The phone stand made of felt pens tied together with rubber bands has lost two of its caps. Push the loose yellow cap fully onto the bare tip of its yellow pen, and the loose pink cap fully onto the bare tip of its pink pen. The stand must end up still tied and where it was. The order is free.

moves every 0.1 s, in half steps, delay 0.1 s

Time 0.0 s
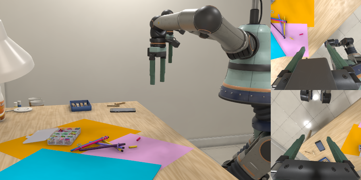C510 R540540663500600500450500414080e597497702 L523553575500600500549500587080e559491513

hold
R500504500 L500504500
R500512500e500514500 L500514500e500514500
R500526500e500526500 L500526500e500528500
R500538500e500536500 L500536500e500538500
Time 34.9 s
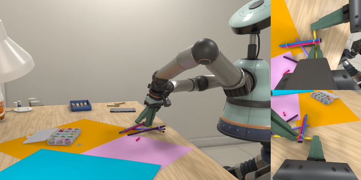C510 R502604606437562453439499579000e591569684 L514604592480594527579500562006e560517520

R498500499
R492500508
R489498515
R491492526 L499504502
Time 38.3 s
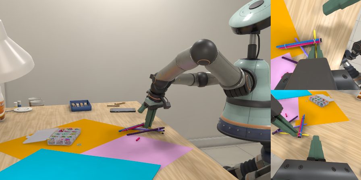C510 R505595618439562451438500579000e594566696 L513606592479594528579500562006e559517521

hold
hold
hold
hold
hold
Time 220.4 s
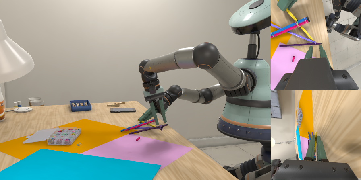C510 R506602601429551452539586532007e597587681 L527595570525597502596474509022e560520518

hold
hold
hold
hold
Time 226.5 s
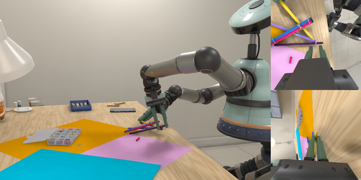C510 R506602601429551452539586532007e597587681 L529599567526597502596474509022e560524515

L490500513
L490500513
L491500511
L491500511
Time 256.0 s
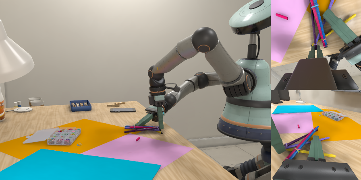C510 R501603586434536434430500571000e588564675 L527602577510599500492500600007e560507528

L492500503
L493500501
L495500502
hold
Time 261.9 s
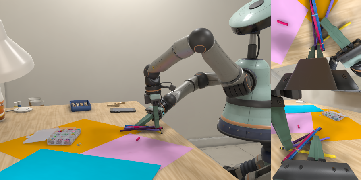C510 R501603586434536434430500571000e588564675 L523601579510599500492501600007e558508531

hold
hold
hold
hold
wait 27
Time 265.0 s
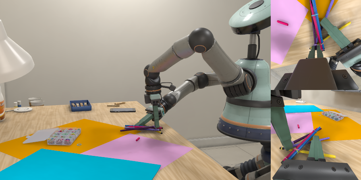C510 R501603586434536434430500571000e588564675 L523601579510599500492500600007e558508531

hold
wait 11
L501496498501500498500
L503494499502500496500
L503494499501500494500
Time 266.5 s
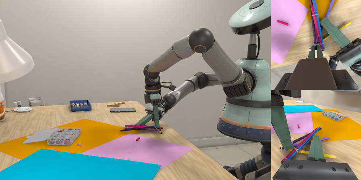C510 R501603586434536434430500571000e588564675 L523601579511599501492500600007e558508530

L501496498
R500502500 L501498498501500498500
R500500500
hold
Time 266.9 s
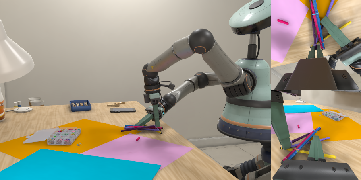C510 R501603586434536434430500571000e588564675 L524600579514599501492500600007e558508530

R501498503
hold
hold
hold
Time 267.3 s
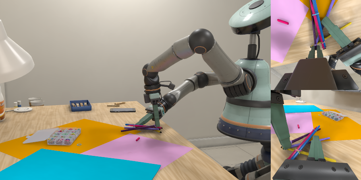C510 R501603586434536434430500571000e588563676 L524600579514599501492500600007e558509530

hold
hold
hold
hold
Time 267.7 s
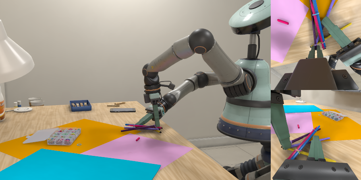C510 R501603586434536435430500571000e588563676 L524600579514599501492500600007e558508530

hold
hold
hold
hold
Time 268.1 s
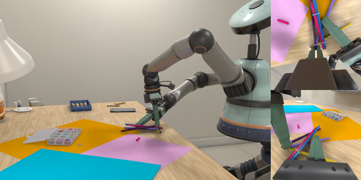C510 R501603586434536435430500571000e588563676 L524600579514599501492500600007e558508530

hold
hold
hold
hold
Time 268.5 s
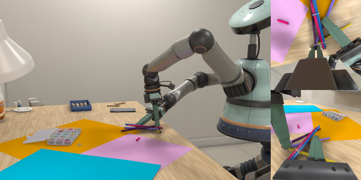C510 R501603586434536434430500571000e588563676 L524600579514599501492500600007e558508530

hold
hold
hold
hold
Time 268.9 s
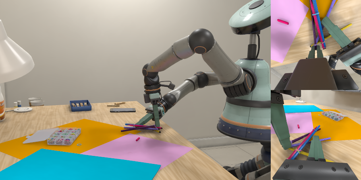C510 R501603586434536434430500571000e588563676 L524600579514599501492500600007e558508530

hold
hold
hold
hold
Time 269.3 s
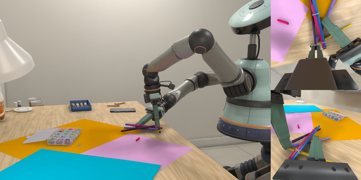C510 R501603586434536434430500571000e588563676 L524600579514599501492500600007e558508530

hold
hold
hold
hold
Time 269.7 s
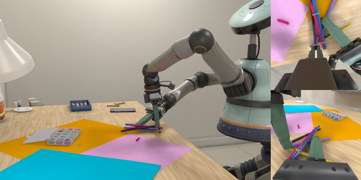C510 R501603586434536434430500571000e588563676 L524600579514599501492500600007e558508530

hold
hold
hold
hold
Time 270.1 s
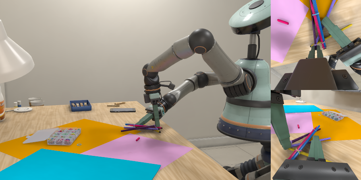C510 R501603586434536434430500571000e588563676 L524600579514599501492500600007e558508530

hold
hold
hold
hold
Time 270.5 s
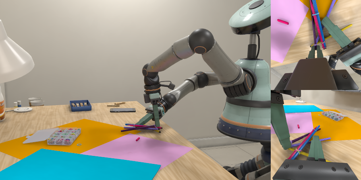C510 R501603586434536435430500571000e588563676 L524600579514599501492500600007e558508530

hold
hold
hold
hold
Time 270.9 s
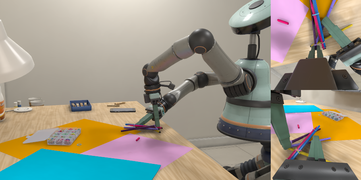C510 R501603586434536435430500571000e588563676 L524600579514599501492500600007e558508530

hold
hold
hold
hold
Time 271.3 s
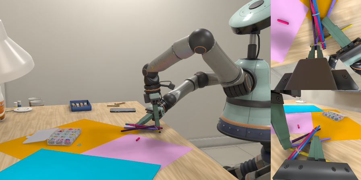C510 R501603586434536435430500571000e588563676 L524600579514599501492500600007e558508530

hold
hold
hold
hold
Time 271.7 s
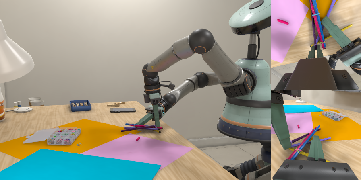C510 R501603586434536434430500571000e588563676 L524600579514599501492500600007e558508530

hold
hold
hold
hold
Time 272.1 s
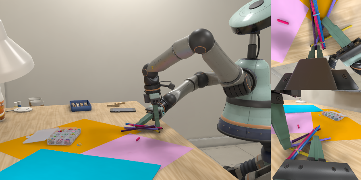C510 R501603586434536434430500571000e588563676 L524600579514599501492500600007e558508530

hold
hold
hold
hold
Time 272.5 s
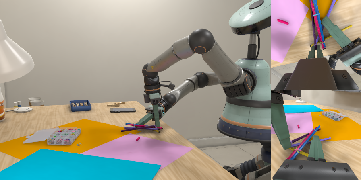C510 R501603586434536434430500571000e588563676 L524600579514599501492500600007e558508530

hold
hold
hold
hold
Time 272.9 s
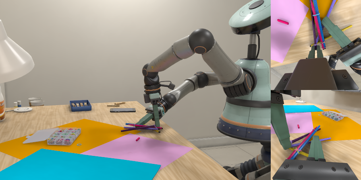C510 R501603586434536434430500571000e588563676 L524600579514599501492500600007e558508530

hold
hold
hold
hold
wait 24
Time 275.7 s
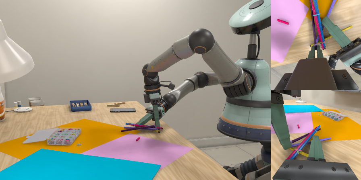C510 R501603586434536434430500571000e588563676 L524600579514599501492500600007e558508530

hold
hold
hold
hold
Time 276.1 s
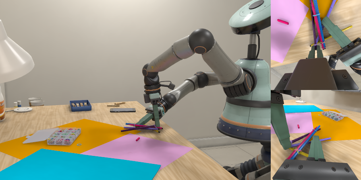C510 R501603586434536434430500571000e588563676 L524600579514599501492500600007e558508530

hold
hold
hold
hold
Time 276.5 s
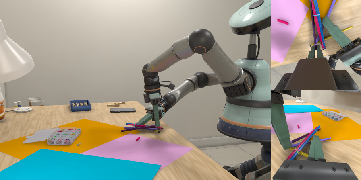C510 R501603586434536435430500571000e588563676 L524600579514599501492500600007e558508530

hold
hold
hold
hold
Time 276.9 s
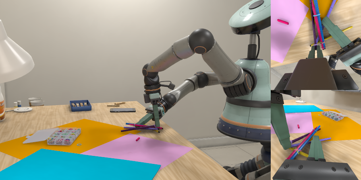C510 R501603586434536435430500571000e588563676 L524600579514599501492500600007e558508530

hold
hold
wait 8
R501500498 L499502502
R503500499 L497504503499500502500
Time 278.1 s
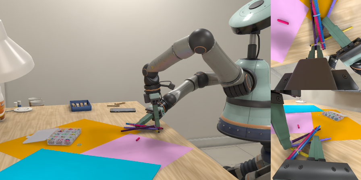C510 R501603586434536434430500571000e588563676 L524600579514599501492500600007e558508530

R503502497 L497504503
R504502500 L498504504499500502500
R505500498 L498506504501500503500
L498504504501500503500
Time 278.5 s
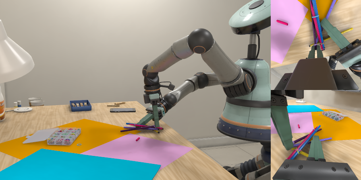C510 R502603586434536435430500571000e588564676 L523601579513599501492500600007e557508531

L500504500
L500502500499500502500
L500502500
R500498500
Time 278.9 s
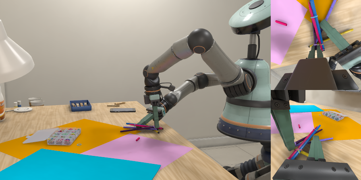C510 R502603585434536435430500571000e589565676 L523602580511599501492500600007e557508531

R501488503
R504478506
R509470515
R516466522
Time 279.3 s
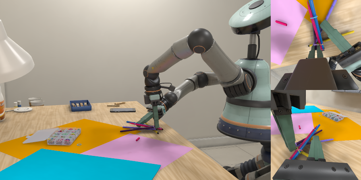C510 R503600586434536435430500571000e588563678 L523602580511599501492500600007e557508531

R521466527e506480542
R523470528e507478543
R520476524e508488536
R516486518e508498527
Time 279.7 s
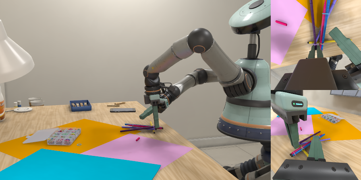C510 R507593591434536435430500571000e590559686 L523602580511599501492500600007e557508531

R509494508e503498512
hold
hold
hold
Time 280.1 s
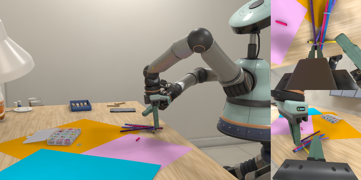C510 R509592594434536435430500571000e591559690 L523602580511599501492500600007e557508531

hold
hold
hold
hold
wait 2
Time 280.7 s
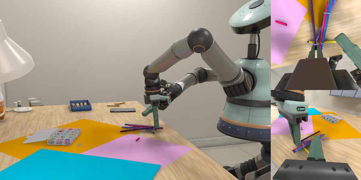C510 R509592594434536435430500571000e591559690 L523602580511599501492500600007e557508531

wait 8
L503500499500498500500
L505500498500496500500
L509500500500494500500
L509500500500492500500
hold
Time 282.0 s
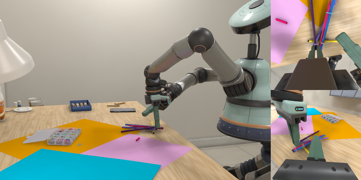C510 R509592594434536434430500571000e591559690 L524602579511599501489500599007e558508531

hold
hold
hold
hold
